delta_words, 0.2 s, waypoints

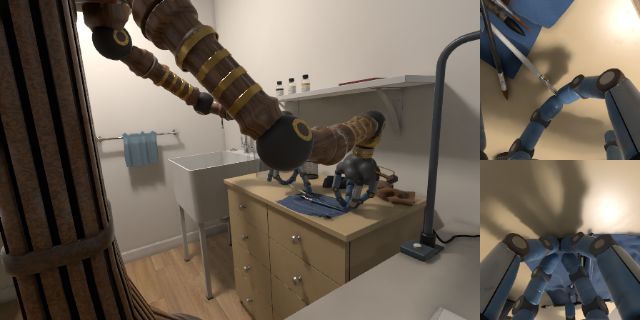R 359 325 801, -12 97 22, -95 -17 25, 12, tips 0 -15 179, 15 0 179, 0 16 179, -15 0 179. L 189 316 1038, 0 100 0, -83 0 -56, 0, tips 0 9 162, 121 0 174, 0 -9 162, -121 0 175. Base. Camera 494, -1 18 98, 100 7 0

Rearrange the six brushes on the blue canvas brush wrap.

R left 1 down 2 tipaway 0 open 4t500496502i501500500m500500500r500500500 L left 3 away 5 tipaway 0t500498498i500500500m500504497r500500500 B500500500
